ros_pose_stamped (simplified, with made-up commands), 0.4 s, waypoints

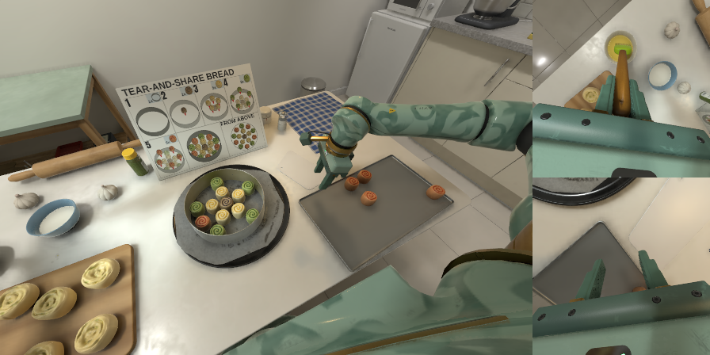R 429 -324 94, 8 10 -99, 95 -32 4, 51. L 513 556 300, 23 16 -96, 64 -77 2, 19. Base. Head -23 51. Camera 160 -30 548, 57 -25 -78, -40 -92 0
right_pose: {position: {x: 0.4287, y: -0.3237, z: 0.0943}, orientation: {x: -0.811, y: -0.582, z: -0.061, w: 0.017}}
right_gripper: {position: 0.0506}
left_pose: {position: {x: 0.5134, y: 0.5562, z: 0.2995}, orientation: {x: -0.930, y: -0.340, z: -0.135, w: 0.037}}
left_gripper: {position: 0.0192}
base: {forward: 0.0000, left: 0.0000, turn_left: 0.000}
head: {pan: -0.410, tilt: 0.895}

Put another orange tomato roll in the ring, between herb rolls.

right_pose: {position: {x: 0.4197, y: -0.4279, z: 0.0851}, orientation: {x: -0.867, y: -0.492, z: -0.073, w: 0.026}}
left_pose: {position: {x: 0.5134, y: 0.5562, z: 0.2997}, orientation: {x: -0.930, y: -0.340, z: -0.135, w: 0.038}}
left_gripper: {position: 0.0097}
base: {forward: 0.0002, left: 0.0001, turn_left: 0.000}
